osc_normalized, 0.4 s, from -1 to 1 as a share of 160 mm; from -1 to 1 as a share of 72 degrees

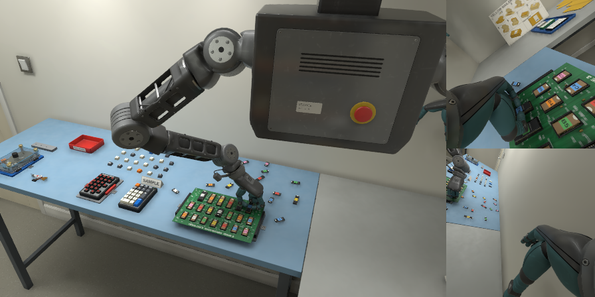R 352 -382 308, 1 -1 -100, 64 77 0, 96, tips 15 -12 123, 21 106 124, 4 106 125, -13 107 122. L 156 175 21, 0 0 -100, 11 99 0, 4, tips 17 -33 106, 18 -60 108, 7 -44 67, -10 -41 59. Base. Camera -721 81 803, 83 19 -52, 23 -97 1

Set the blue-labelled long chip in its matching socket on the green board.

[0.000, 0.000, 0.000, 0.000, 0.000, 0.000, -1.00, 0.000, 0.000, 0.000, 0.000, 0.000, 0.000, 0.000, 0.000, 0.000, 0.000, 0.000, 0.000, 0.000, -0.003, 0.002, 0.000, 0.000, 0.000, 0.79, 0.000, 0.039, 0.006, -0.003, -0.044, 0.009, 0.000, 0.000, 0.000, 0.000, 0.000, 0.000, 0.000, 0.000, 0.000]
